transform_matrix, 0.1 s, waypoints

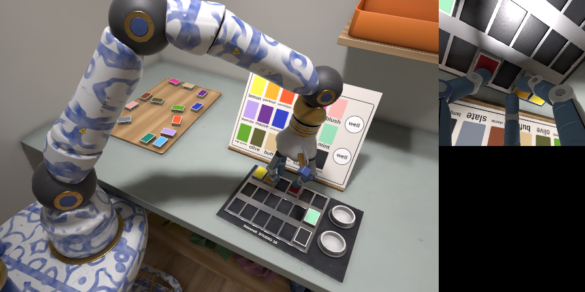R 326 -382 38, 3 12 -99, 19 98 12, 29, tips 0 -37 147, 13 8 147, -13 8 147. Base. Camera -199 -407 540, 72 26 -64, 37 -93 4
matrix: -0.982 0.186 0.029 0.326 0.188 0.975 0.118 -0.382 -0.006 0.121 -0.993 0.038; gripper: 0.029; thumb: 0.000 -0.037 0.147; index: 0.013 0.008 0.147; middle: -0.013 0.008 0.147
base: 0.000 0.000 0.000

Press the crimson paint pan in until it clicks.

matrix: -0.982 0.186 0.029 0.326 0.189 0.975 0.119 -0.382 -0.006 0.122 -0.992 0.028; thumb: 0.000 -0.038 0.147
